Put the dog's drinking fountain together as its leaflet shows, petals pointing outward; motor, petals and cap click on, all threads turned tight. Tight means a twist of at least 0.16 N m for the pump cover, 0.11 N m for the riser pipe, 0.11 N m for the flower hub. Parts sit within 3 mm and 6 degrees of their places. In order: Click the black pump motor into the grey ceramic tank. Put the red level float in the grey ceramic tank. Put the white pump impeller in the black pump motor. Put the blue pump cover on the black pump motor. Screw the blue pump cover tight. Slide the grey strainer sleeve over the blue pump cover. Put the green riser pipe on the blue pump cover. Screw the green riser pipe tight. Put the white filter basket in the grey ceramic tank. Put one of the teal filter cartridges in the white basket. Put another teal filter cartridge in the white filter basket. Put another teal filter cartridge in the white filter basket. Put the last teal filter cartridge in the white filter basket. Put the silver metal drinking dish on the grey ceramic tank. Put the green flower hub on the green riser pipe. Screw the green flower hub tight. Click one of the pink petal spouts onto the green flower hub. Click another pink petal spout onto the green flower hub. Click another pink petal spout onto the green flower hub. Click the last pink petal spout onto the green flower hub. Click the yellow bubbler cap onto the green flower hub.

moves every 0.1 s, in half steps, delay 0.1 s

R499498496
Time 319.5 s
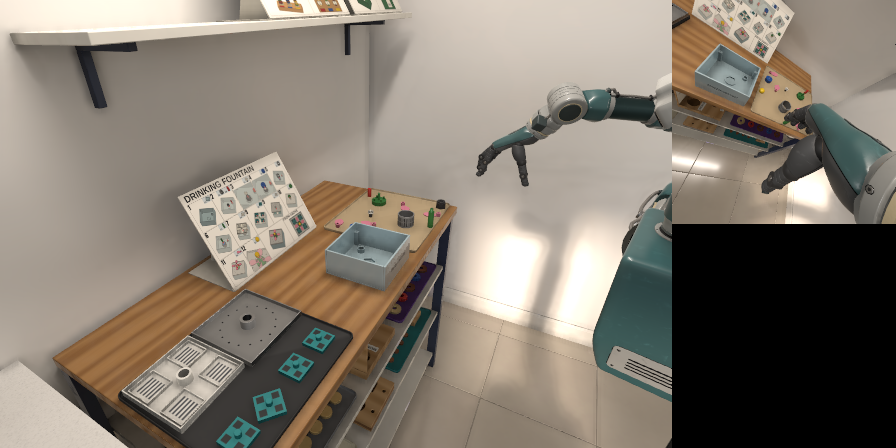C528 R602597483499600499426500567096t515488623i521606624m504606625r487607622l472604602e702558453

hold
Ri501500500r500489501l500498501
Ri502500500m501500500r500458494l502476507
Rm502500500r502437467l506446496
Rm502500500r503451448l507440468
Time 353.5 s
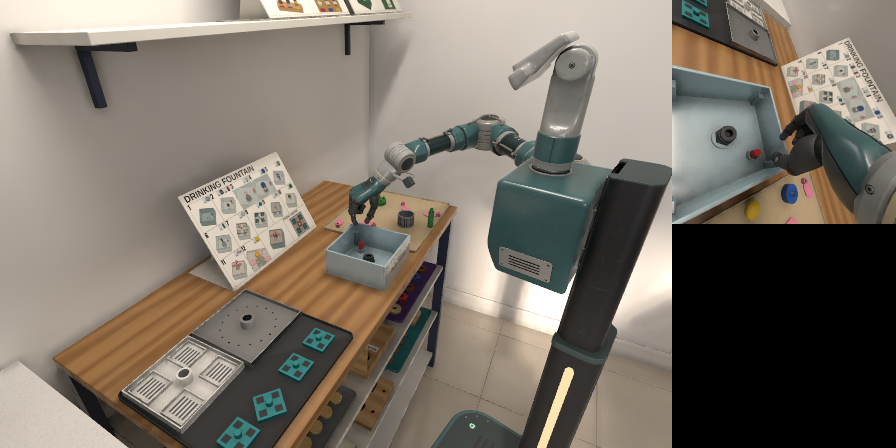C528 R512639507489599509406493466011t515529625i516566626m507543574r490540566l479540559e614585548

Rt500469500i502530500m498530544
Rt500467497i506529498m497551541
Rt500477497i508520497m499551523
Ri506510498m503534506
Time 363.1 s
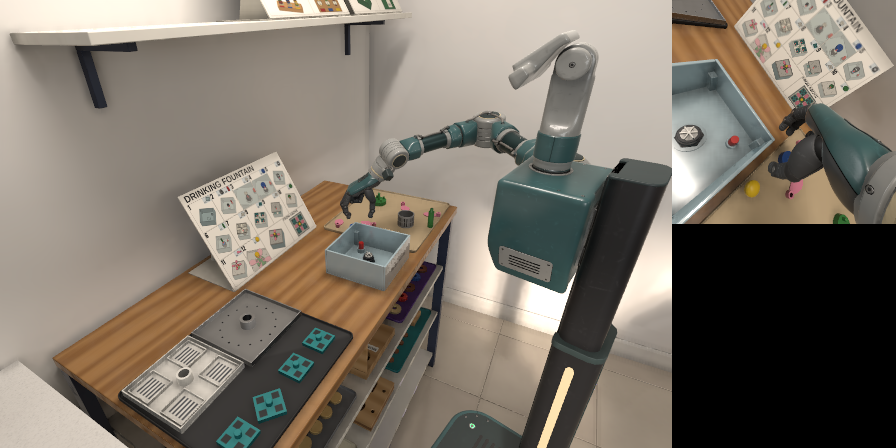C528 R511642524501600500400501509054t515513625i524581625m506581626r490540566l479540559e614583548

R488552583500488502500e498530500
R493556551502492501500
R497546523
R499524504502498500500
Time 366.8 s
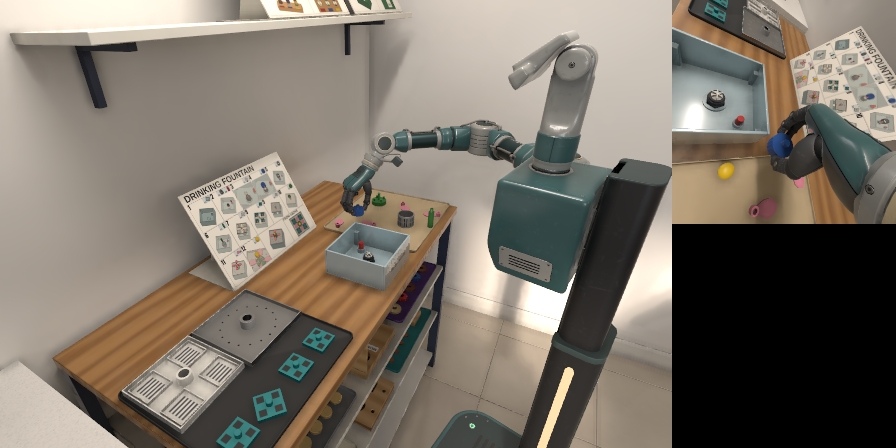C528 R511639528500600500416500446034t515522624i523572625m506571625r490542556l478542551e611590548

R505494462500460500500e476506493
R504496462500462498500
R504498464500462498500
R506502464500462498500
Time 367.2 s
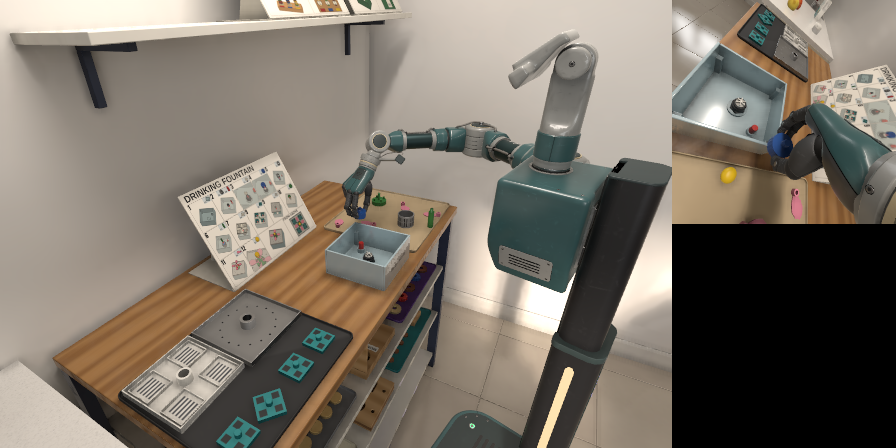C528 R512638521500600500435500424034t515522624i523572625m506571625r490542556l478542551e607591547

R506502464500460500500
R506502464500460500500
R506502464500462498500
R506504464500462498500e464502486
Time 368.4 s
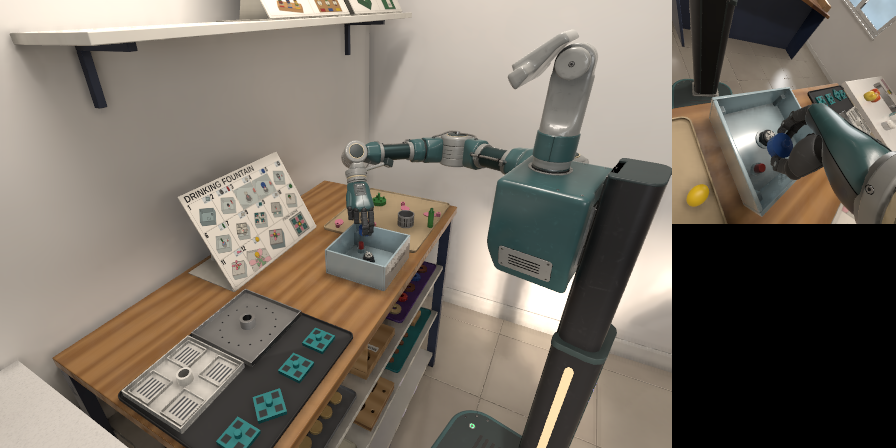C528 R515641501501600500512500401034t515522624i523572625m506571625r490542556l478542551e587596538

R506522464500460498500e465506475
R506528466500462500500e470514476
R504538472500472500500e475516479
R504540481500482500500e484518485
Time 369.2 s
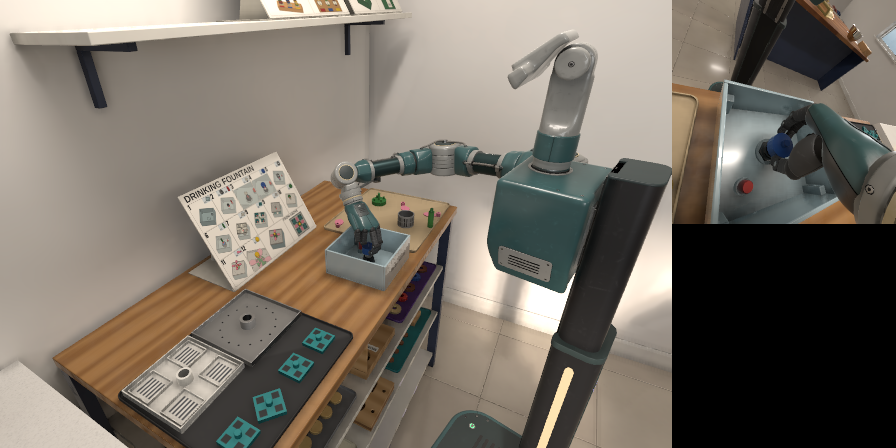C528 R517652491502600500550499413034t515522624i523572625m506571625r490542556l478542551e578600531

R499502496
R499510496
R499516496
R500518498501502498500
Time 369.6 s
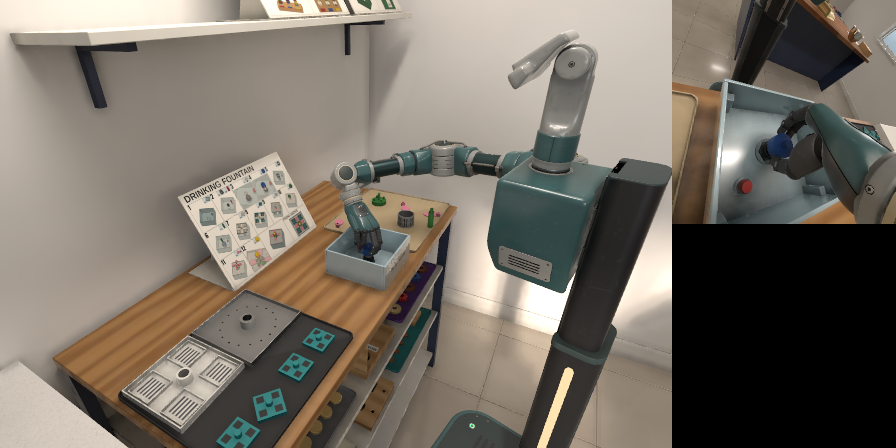C528 R517653491502600500551499414034t514522624i524571625m506572625r490543556l478542551e578600531

R500516498
R500510498500500500500
hold
hold
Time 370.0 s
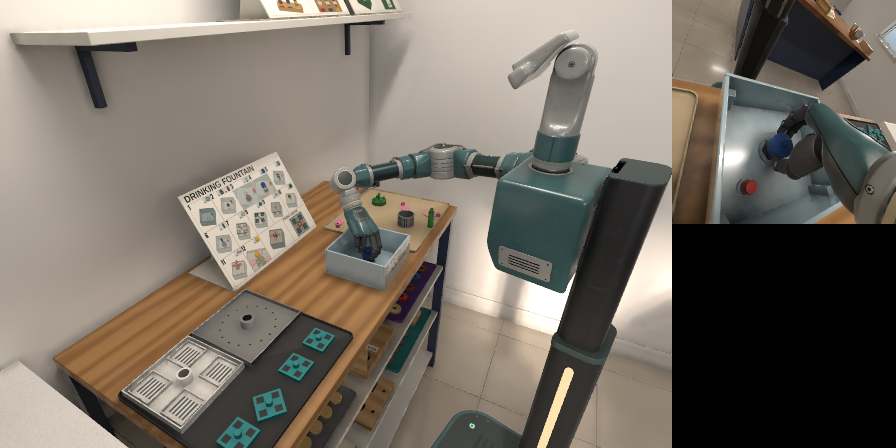C528 R517656491503600501550499414034t514522624i524571625m506571625r490543556l478542551e577602530

R501500496502546501500t501508499
R501500496503592503500i499496499m500496499e574502553
R504500499501612504500t501510498i499495499m499495499
R503500497501610504500
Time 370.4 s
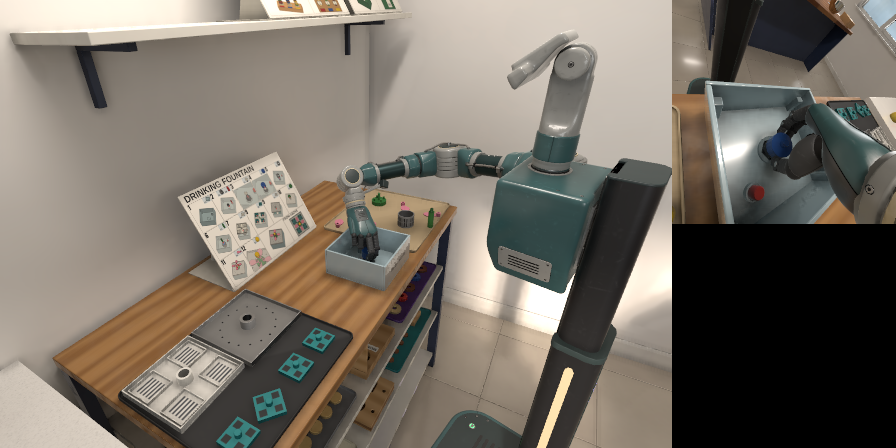C528 R516656491502600501520501402034t514522624i524571625m507571625r490543556l478542551e585602536

R501500498499604502500e581486541
R501500498499598502500e569464533
R501500498500590502500
R501500496500578502500
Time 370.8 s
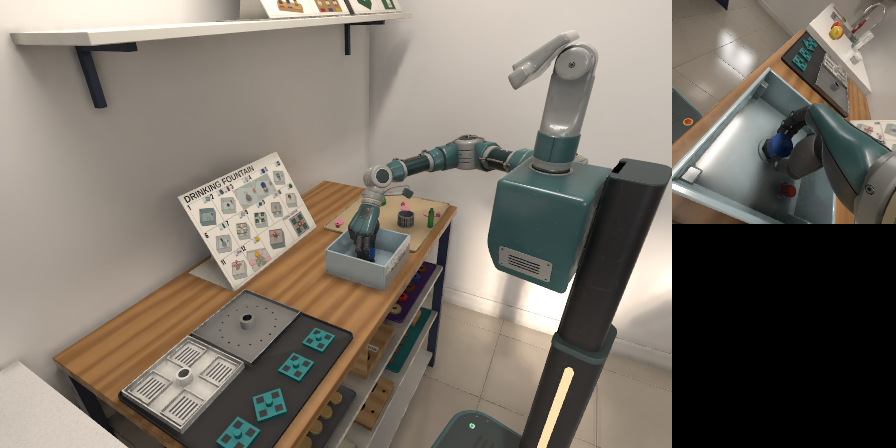C528 R517656491501600500447501415034t513523624i524571625m506571626r490543556l478542551e601598545

R501500496500570502500t503510498e514454507
R501500496500568502500
R501500496502570501500
R501500496500572500500
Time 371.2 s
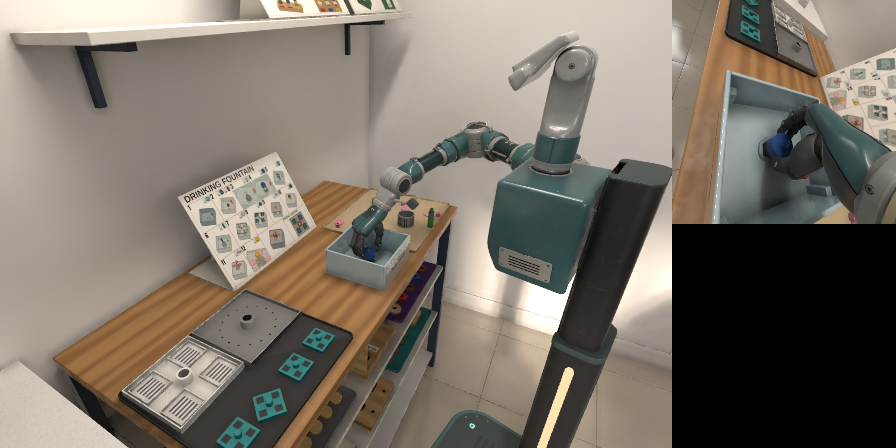C528 R517656491500600500411500455034t514522624i524571625m506571626r490543556l478542551e606590546

R501500496500576500500
R499500496502590500500
R499500496502602500500e441528477
R499500496502610500500
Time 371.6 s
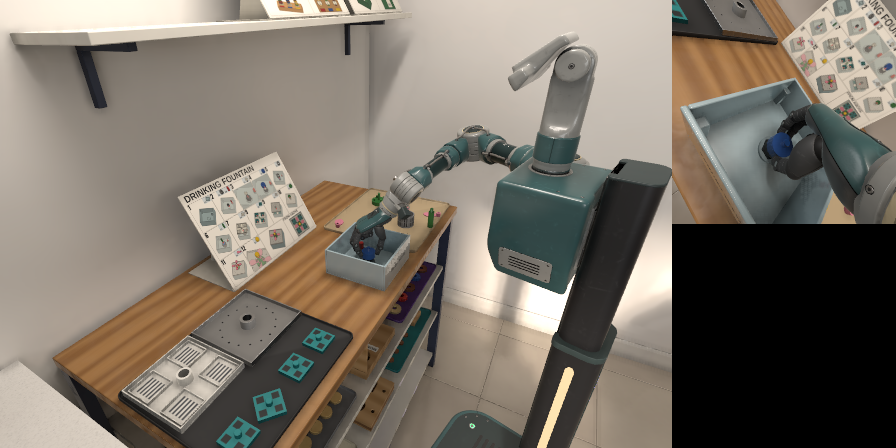C528 R517656491500600499401500511034t514523624i524571625m506571626r490543556l478542551e602594545

R497500495502614500500e409528451
R497500497502614500500e409526445
R499500496502612500500e407498437
R499500496503614497500t504510498i499495499e409460435
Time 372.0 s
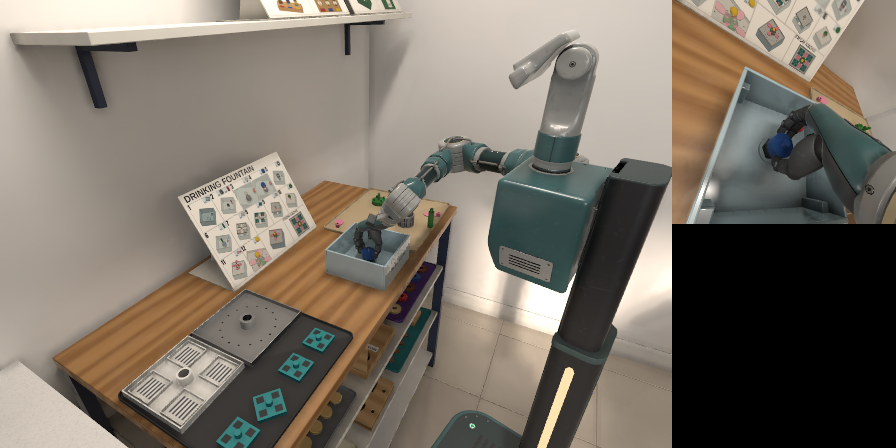C528 R517656491499600498439501579034t513522624i524571625m505571626r490543556l478542551e585599536

R499500496503604497500e422444438
R499498496503564497500e454460459
hold
hold
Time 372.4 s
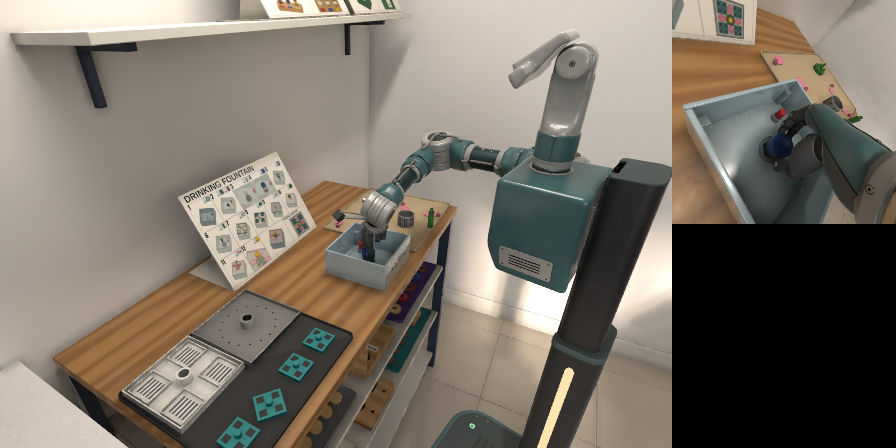C528 R517657491499600500499500600034t514523624i523571625m505571626r490543556l478542551e571591525

hold
R497500497500504500500t502507499i500496499m500496499e495494495
R497500497500508500500t500502500i500499500m500499500e492490494
Rt500499500i500501500m500501500e494492493
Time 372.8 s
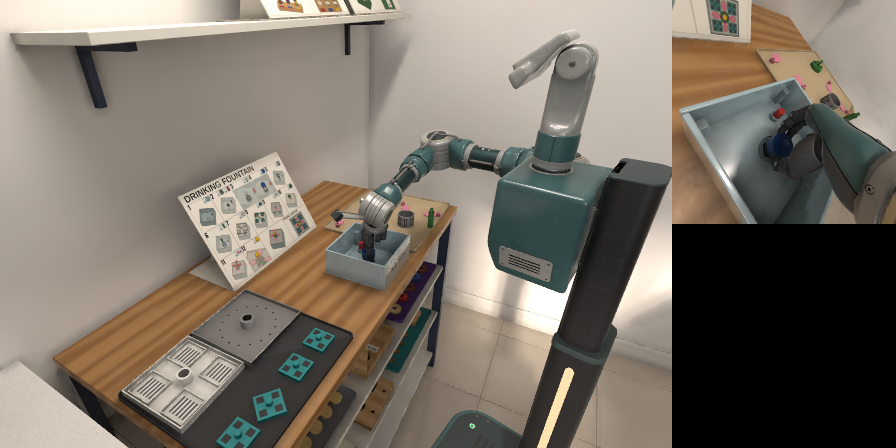C528 R517657491499600500504500600034t514522624i523571625m505571626r490543556l478542551e570590525

R499498496500496500500t501499500i500502500m500501500
R499500496500456500500t501498500i500502500m500502500e516468515
R501500498500414498500t500497500i500502500m500502500
R503498497500392498500t500495500i500504500m500506499r500499502l500499501
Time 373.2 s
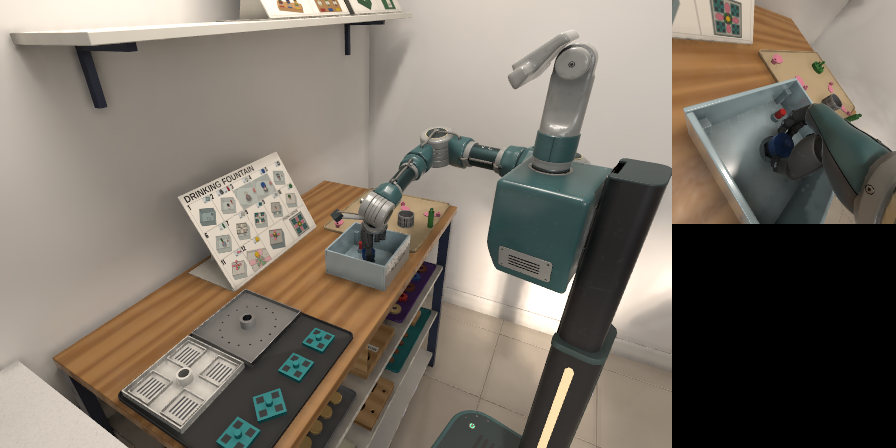C528 R516657490499600500494500600038t514521624i523573625m505574626r490543556l478542551e570587525

R505498497500390500500m501505499r500498504l501498503
R504498499500390502500t501497500i500503500r500497505l501498506
R501498498500388500500m501500500r500499506l500499504e586482552
R501500498500388500500l500500502
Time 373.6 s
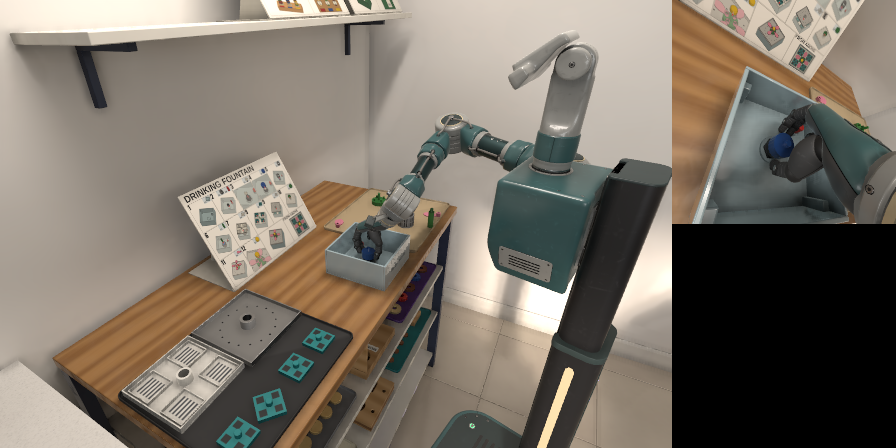C528 R517657490500600500432500573047t514516624i523577625m506579625r490541559l478540553e585581536

R501500498498392500500r500501503l500500502e573474532
R502498500498408500500r500500502
R500496500499426502500r500500502
R500498498499434502500l501500501
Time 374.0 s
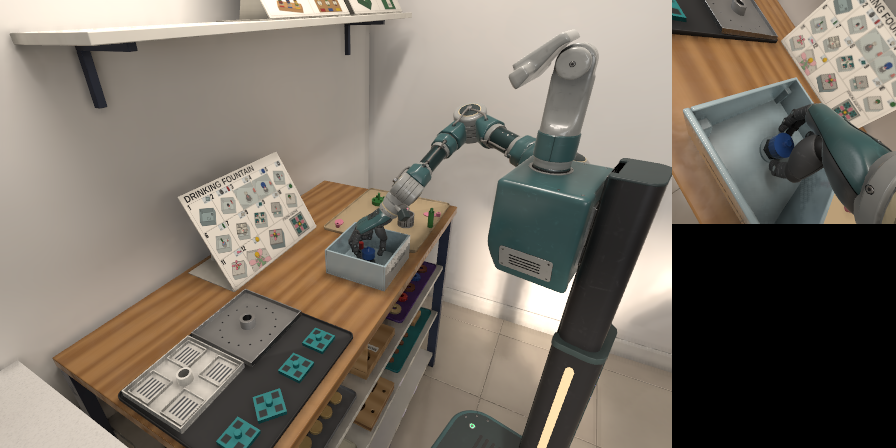C528 R517657490501600500400501496048t515516624i523578625m506578625r490541564l478540558e599575543

R498498500498440500500
R496498501500450500500
R496498499500456502500l500499501e509528510
R500500498500454500500e520574524
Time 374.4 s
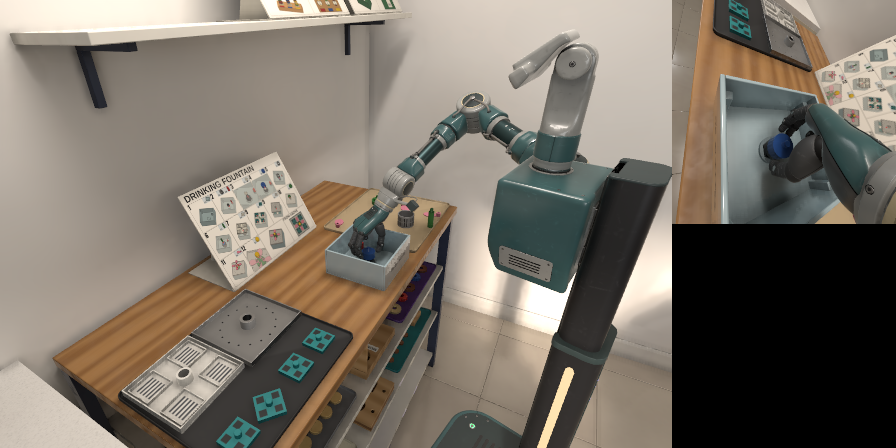C528 R517656490500600500411500454048t515516624i523578625m506578625r490541566l479540559e599568541

R504502499500454500500e518592523
R501502498500442500500
R501502498502424500500
R501502496500408500500t500504500i500496500m500496500e466606485
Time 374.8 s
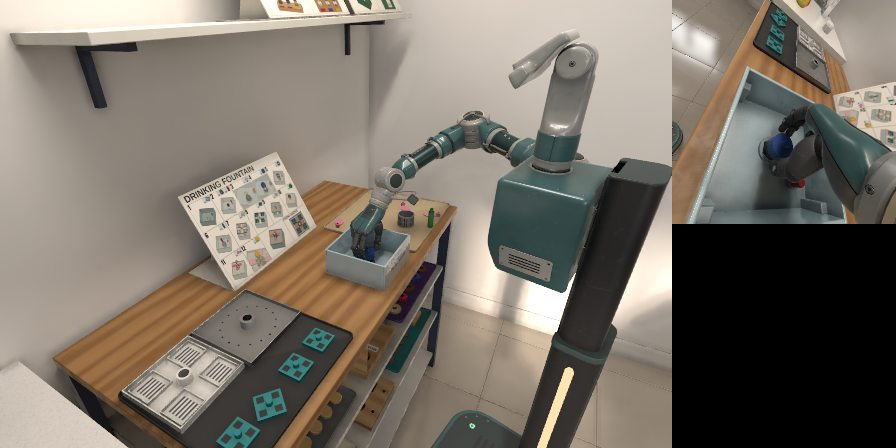C528 R517656491500600500433500426048t515516624i523578625m506578625r490541566l478539560e601584545

R500500498500398500500t500505500i500495500m500495500
R500502500500404500500m500495500
R499498496500442500500t500504500i500496500m500495500
R501500496t500503500i500496500m500495500
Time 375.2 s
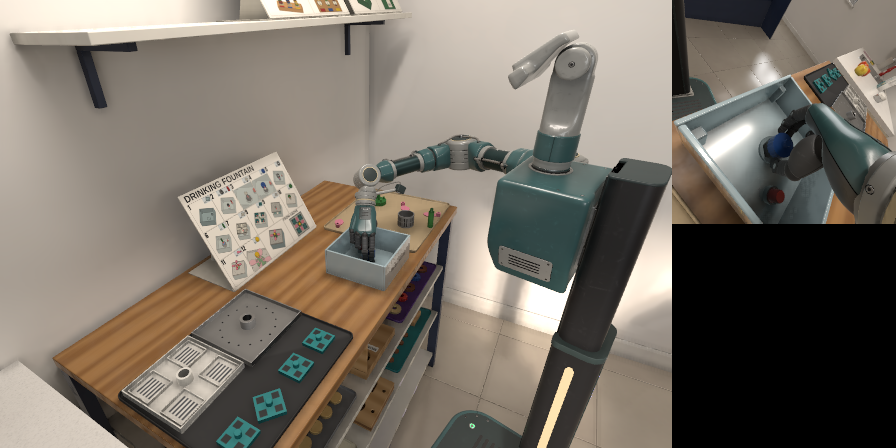C528 R517656491499600499495499400039t515520624i523574625m506574625r490541566l478539560e592599540

R501498498502498500500t500499500i500496500
R501500498502512500500t500503500i500501500m500499499e507492504
R500502498502554500500t501508499i500499500m500497499r500500498l501501498
R502500500502588500500t501511498i500497499r500500497e563480533
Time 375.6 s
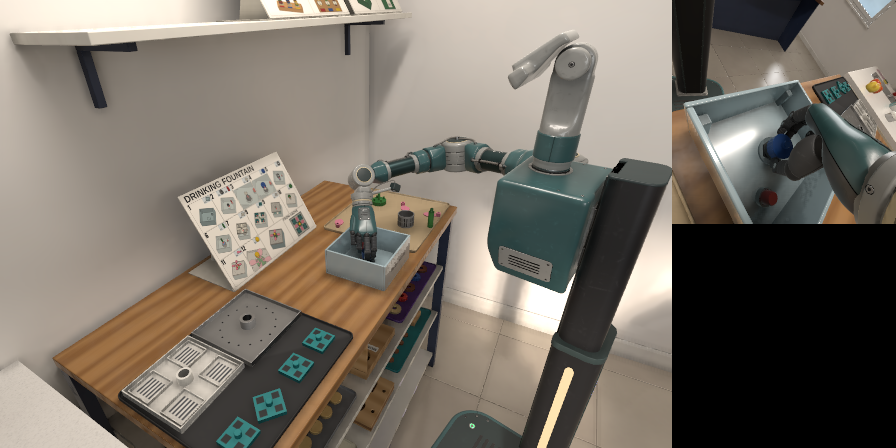C528 R517656491500600499501499400036t515519624i524571625m506570625r490541566l478539560e590599539

R503500497500594500500m500496499r500500497l501501497
R501500496500586502500t502509498i499495499m499493498r500500497e544448521
R499498496500578502500t503508499m499492498r500500497l500500498
R499498496500568502500r500500497l500500498
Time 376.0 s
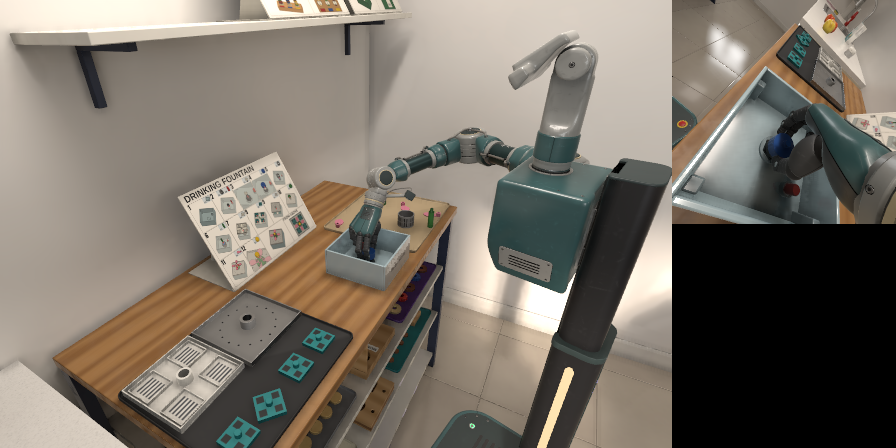C528 R517657491500600500442500418034t514523624i524571625m506572625r490541562l479540556e602592545

R501498498500562500500m500493498r500500497l500500498e508448500
R501498498500558500500e497450495
R503500495500560500500r500501497l500501498
R503500495500564500500
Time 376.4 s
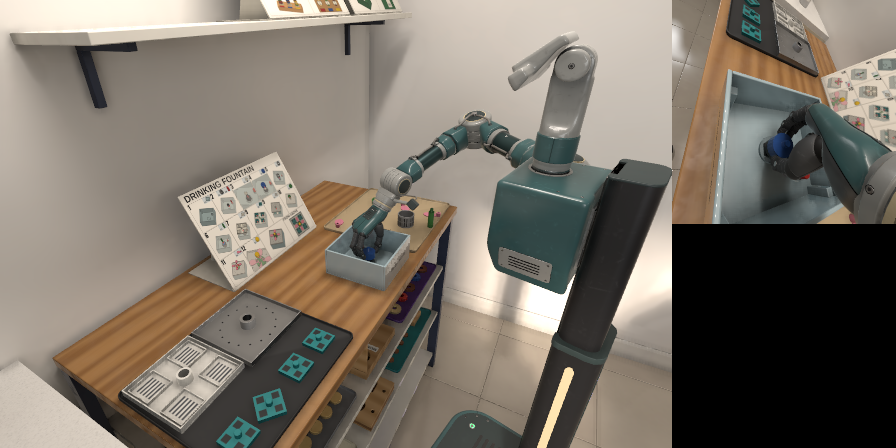C528 R517657491501600500414500449034t515522624i523571625m506571625r490541559l479540554e603581545

R503500495500566500500
R501500494502574501500r500501499l500501498
R501500494502592500500e453532484
R499500494502606500500
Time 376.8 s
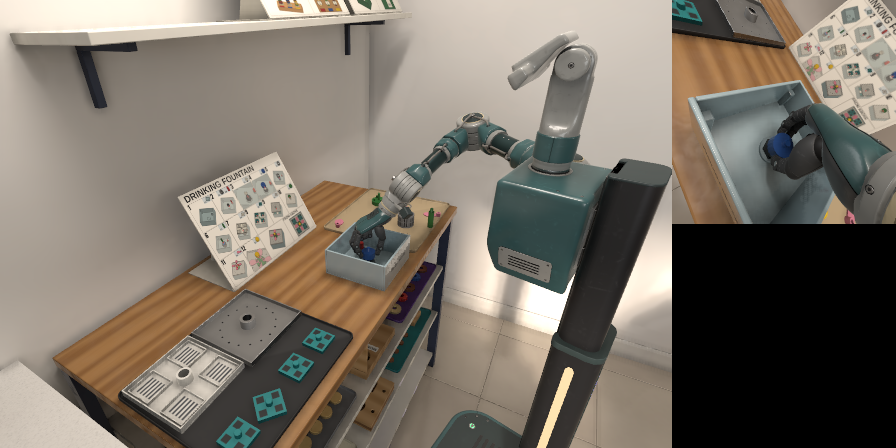C528 R517657491500600499400500493034t515523624i523571625m506571625r490542557l478541552e601584545

R499500494502610500500e417528462
R499500496502610500500e413524451
R499500496502610500500
R499500496502612500500e420528440
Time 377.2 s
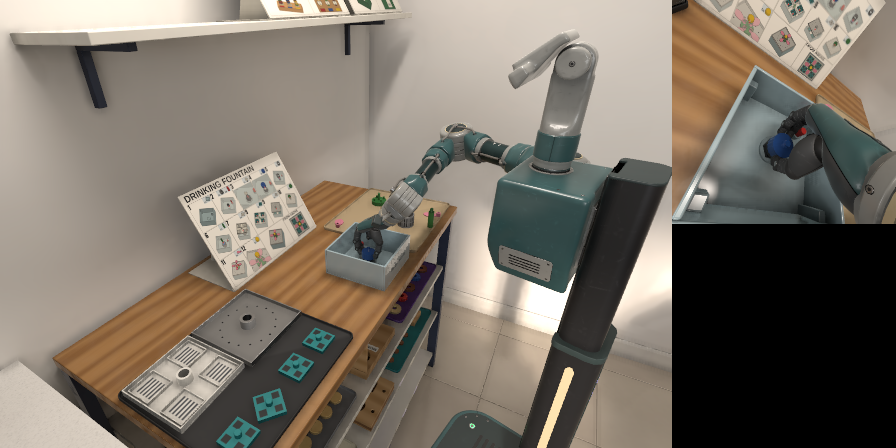C528 R517657491500600499423501563034t515523624i523571625m506571625r490542556l478542551e586590537

R499500494501612498500e421490436
R499500494501590498500
R501498494503548497500
hold
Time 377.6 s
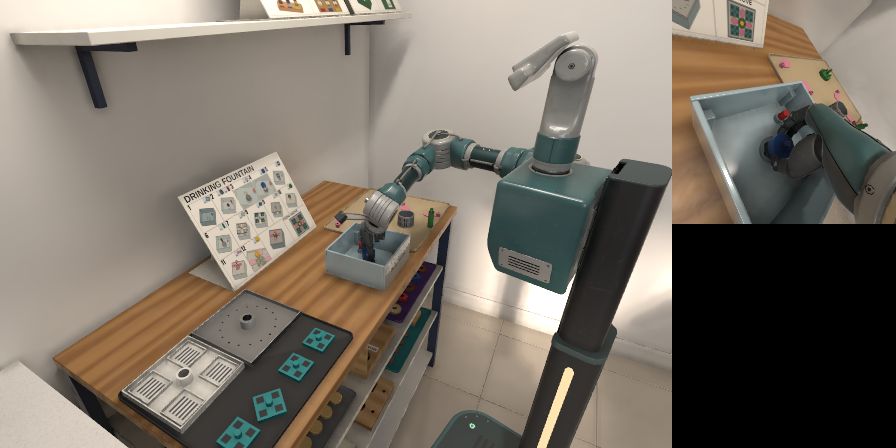C528 R516657491499600499491501600034t515522624i523570625m506571625r490542556l478542551e571591526

hold
R501498496500504500500t501507499i500497500m500494499r500501499
R499498496500506500500t500503500i500499500m500498500
R499498496500506500500t500499500i500500499m500501500r500499500
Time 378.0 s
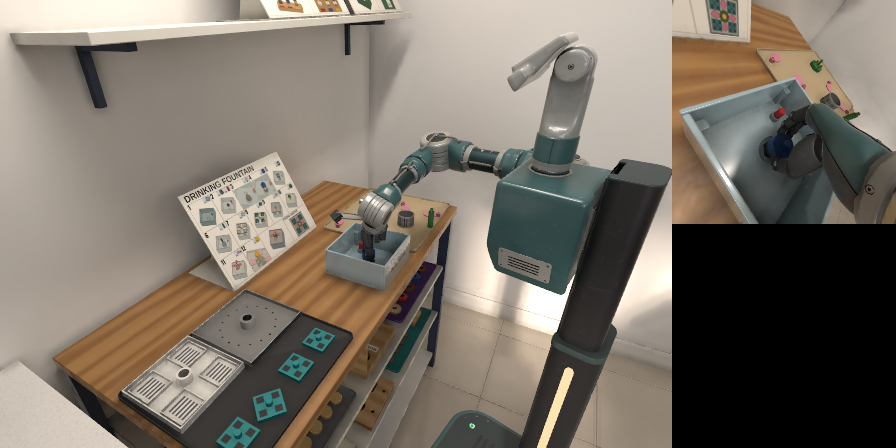C528 R517657491500600500504500600034t515522624i523571625m506571625r490542556l478542551e570592525

R501498496500496500500t500499500i500501500r500499501
R501500496500456500500t500498500i500502500m500501499e513450513
R501500496500414500500t500497500i500502500m500502499
R501498498500392500500t500495500i500505500m500505500r500500501l500500501
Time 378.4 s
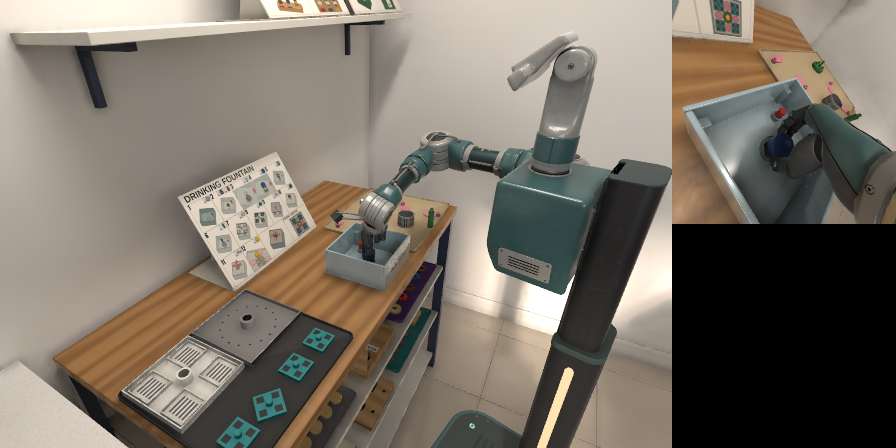C528 R516657490500600500495500600037t515521624i524573625m506574626r490542557l478542551e571589525

R504500499500388500500t500495500m500505500r500499502l500498503e572468555
R502498500500388500500r500499506l501497504
R501498498500390500500m500501500r500500504l500499504e586476552
R501498498500390500500r500500503l501500503
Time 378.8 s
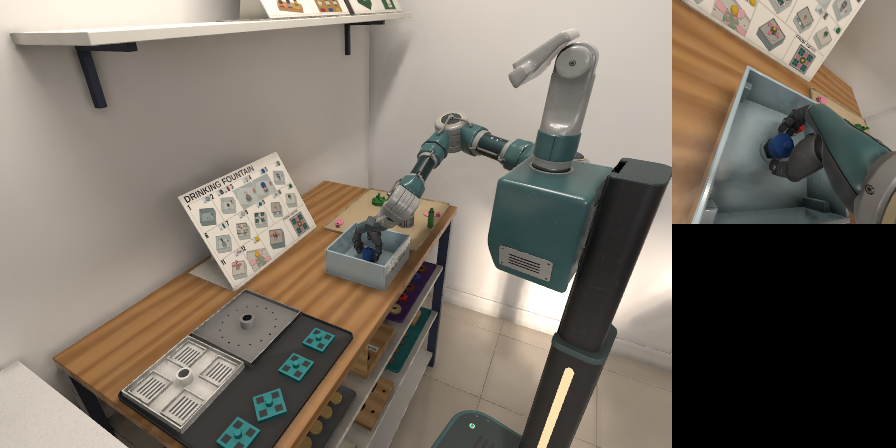C528 R517657490500600500432500573047t515516624i524577625m506579625r490541558l478540553e584580536

R502498500498392500500m500499500r500500502e573470530
R502498500498408500500l500500502
R500496500499426502500r500500502l500500502
R497498497498436500500r500500502e499444486
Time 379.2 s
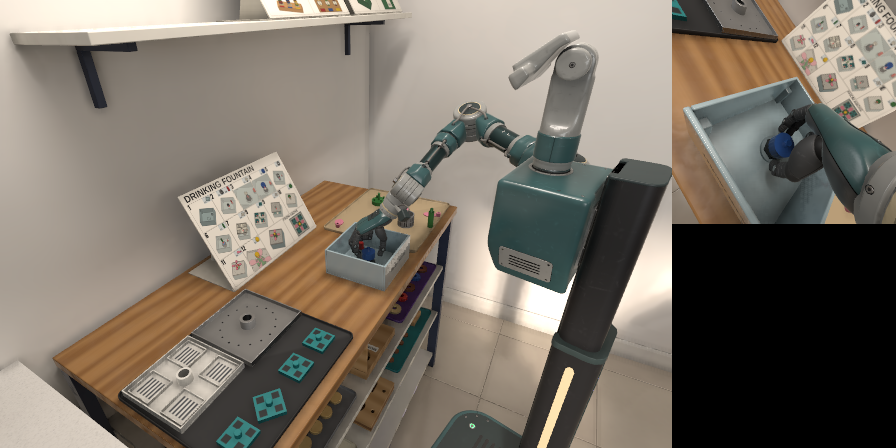C528 R518657490501600500400501496048t515515624i524578625m506578625r490541563l479540557e598574542

R498498499498444500500l500500502e483428473
R496496501500454502500r500499501e487456480
R498498500500460502500r500499501e506514507
R500500500500462500500e521566530
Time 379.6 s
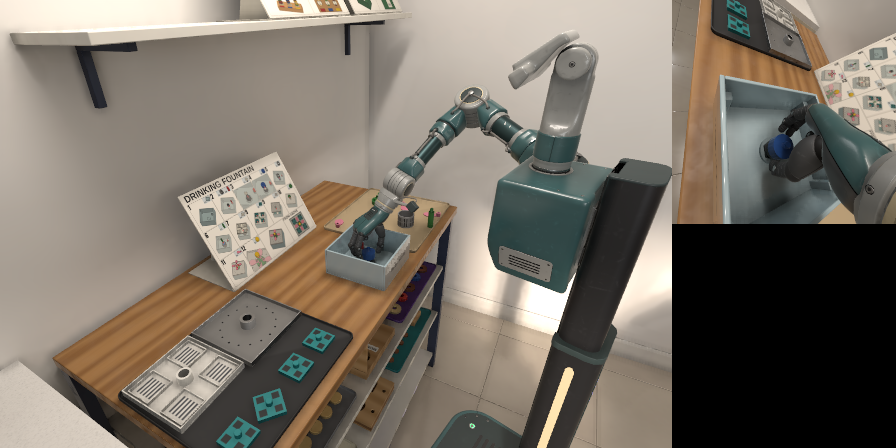C528 R517657490500600500410500456048t515515624i524578625m506578625r490541565l478540559e597563538

R502502500500460500500e527590535
R503502497500460500500e520592526
R501502496502446500500e510604516
R499500496502424500500
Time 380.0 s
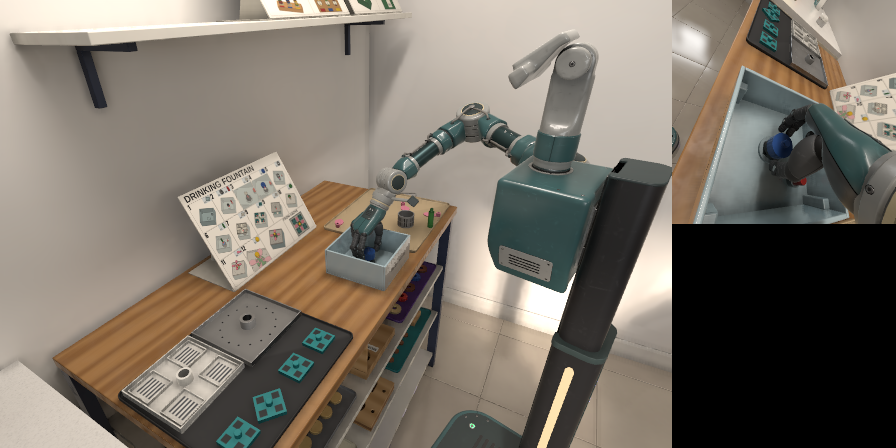C528 R517657491500600500426500432048t515515624i524578625m506578625r490540566l478540559e601578544

R502502500500408498500t500505500i500496500m500495500e464592486
R500500498500396500500i500495500
R499500496500408500500t500505500i500495500m500495500
R499498494500446500500t500504500i500495500m500495500
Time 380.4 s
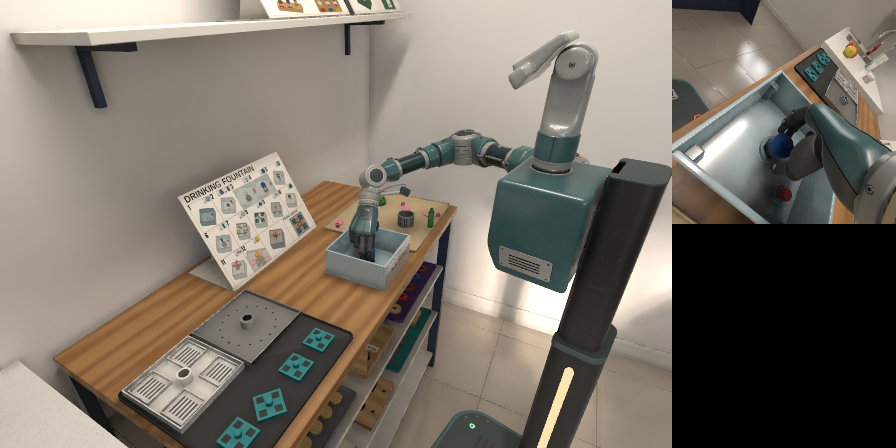C528 R517657491500600500481500402041t515519624i524575625m506575625r490540566l478540559e594596542

Rt500504500i500495500m500495500
Rt500503500i500499500m500499500
R500500498502518500500t501507499i500499500m500498499r500500498l501500498
R500502498502558500500t501510498i499497499m500497498r500500497e542484523
